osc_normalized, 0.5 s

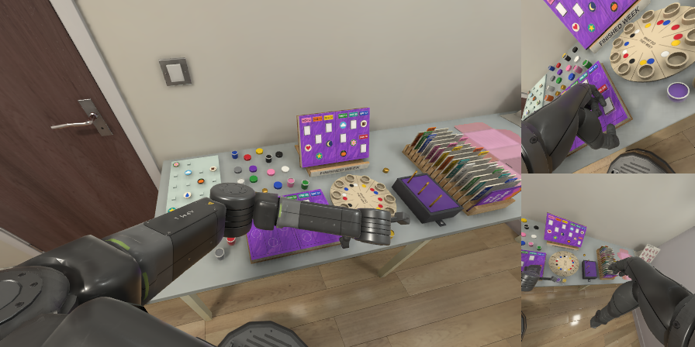R 365 -320 583, 0 0 -100, 100 0 0, 96, tips 15 -12 123, 21 106 124, 4 106 125, -13 107 122, -28 104 102. L 452 -82 33, -8 -4 -100, -84 -53 9, 24, tips 16 -19 106, 16 -74 108, 6 -44 74, -10 -41 66, -21 -39 60. Base. Head 20 46. Camera 75 25 643, 64 24 -72, 35 -94 -1

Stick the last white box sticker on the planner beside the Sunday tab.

[-0.002, 0.002, 0.001, 0.000, 0.000, 0.000, -1.00, 0.000, 0.000, 0.000, 0.000, 0.000, 0.000, 0.000, 0.000, 0.000, 0.000, 0.000, 0.000, 0.000, 0.000, 0.000, -0.012, -0.002, -0.069, 0.000, 0.000, 0.000, 0.49, 0.000, 0.000, 0.000, 0.000, 0.000, 0.000, 0.000, 0.000, 0.000, 0.000, 0.000, 0.000, 0.000, 0.000, 0.000, 0.000, 0.000, 0.000, 0.000, 0.000]
